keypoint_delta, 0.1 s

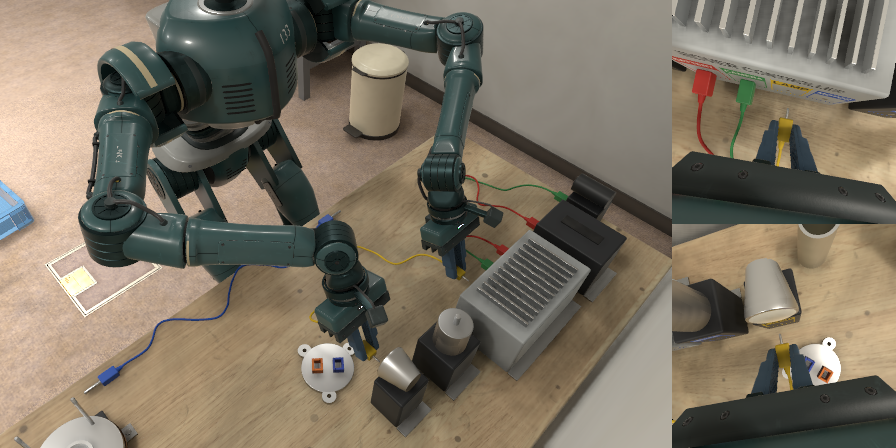R 68 789 423, 27 93 -25, -72 2 -69, 17. L 248 819 608, 25 93 -27, -72 -1 -69, 17. Base. Camera 1653, 2 75 66, 100 -2 0

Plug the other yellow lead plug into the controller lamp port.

R500499500488501489512501512 L503500498515500512491500489 B500500500
